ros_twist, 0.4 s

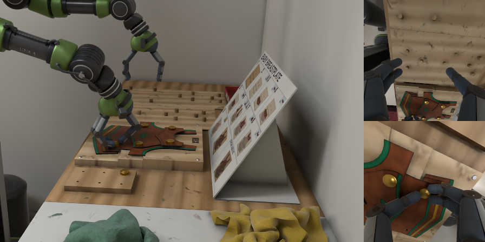R 360 -196 3, 0 1 -100, -92 -40 0, 12, tips 0 -15 129, 12 14 130, -12 14 130. L 419 166 104, -1 -1 -100, 100 -8 -1, 89, tips 0 53 145, 12 -52 147, -12 -53 146. Base. Camera 465 -1261 453, 6 94 -33, 100 -5 4

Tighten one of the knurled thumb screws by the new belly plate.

right_twist: {linear: {x: 0.000, y: 0.001, z: 0.006}, angular: {x: -0.01, y: 0.00, z: 0.36}}
right_gripper: {position: 0.014}
right_thumb: {thumb_x: 0.000, thumb_y: -0.012, thumb_z: 0.004}
right_index: {index_x: 0.000, index_y: 0.013, index_z: 0.006}
right_middle: {middle_x: 0.000, middle_y: 0.013, middle_z: 0.005}
left_twist: {linear: {x: 0.000, y: 0.000, z: 0.000}, angular: {x: 0.00, y: 0.00, z: 0.00}}
left_gripper: {position: 0.089}
left_thumb: {thumb_x: 0.000, thumb_y: 0.000, thumb_z: 0.000}
left_index: {index_x: 0.000, index_y: 0.000, index_z: 0.000}
left_middle: {middle_x: 0.000, middle_y: 0.000, middle_z: 0.000}
cmd_vel: {linear: {x: 0.000, y: 0.000}, angular: {z: 0.000}}
